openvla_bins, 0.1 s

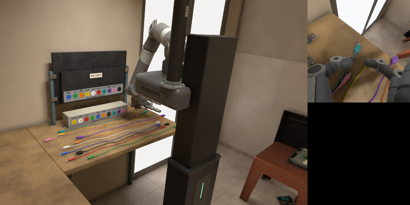R -76 40 1751, 19 46 87, 98 0 -22, 26, tips 0 -26 158, 30 125 157, 0 24 160, -30 125 157. Base. Camera 675, 8 -94 -33

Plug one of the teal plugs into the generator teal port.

129 130 135 127 140 133 44 128 128 128 128 128 128 128 128 128 128 128 128 128 128 128
